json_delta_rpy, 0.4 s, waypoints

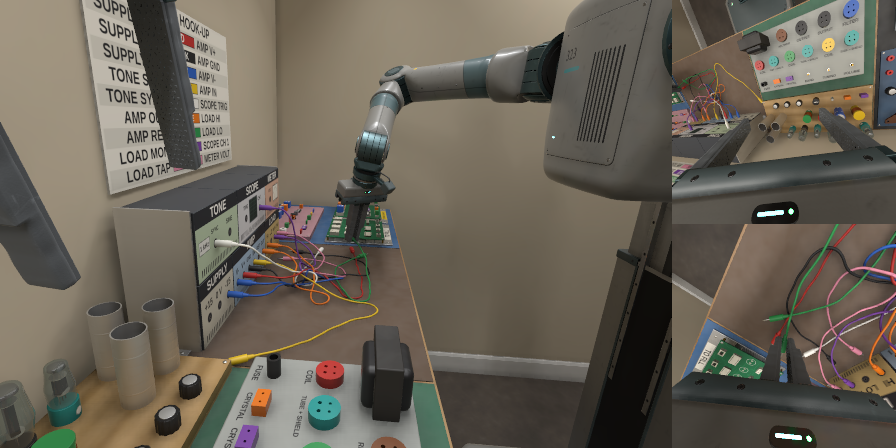R 482 -338 60, 15 -27 -95, 86 50 0, 10. L 617 384 314, 3 -33 -94, 9 94 -33, 128. Base. Camera 463 610 367, 6 -96 -28, -100 -8 3

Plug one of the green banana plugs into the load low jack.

{"right": {"position": {"x": 89.6, "y": 20.2, "z": 16.6}, "rotation": {"roll": 0.1, "pitch": -0.5, "yaw": 33.3}, "grip": 0.00}, "left": {"position": {"x": -0.4, "y": -0.3, "z": -0.1}}, "base": {"forward": 0.2, "left": 0.0, "turn_left": 0.0}}
